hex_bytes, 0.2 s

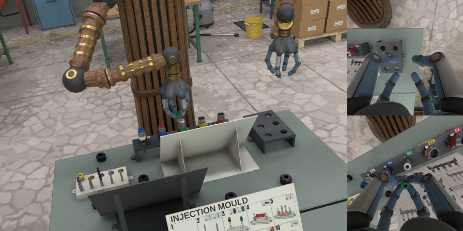R -64 840 1367, 0 100 0, 55 0 -83, 19, tips 0 -19 178, 19 0 178, 0 20 178, -19 0 178. L 453 756 1536, 0 100 0, 53 0 85, 58, tips 0 39 179, 39 0 179, 0 -38 179, -39 0 178. Base. Camera 1884, -5 53 85, 100 10 0

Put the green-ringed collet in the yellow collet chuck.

A638537FA800800800FAD8008008008008008008008008008008008007FB802803800800800B4F800800800800800800800800800800800800800800800
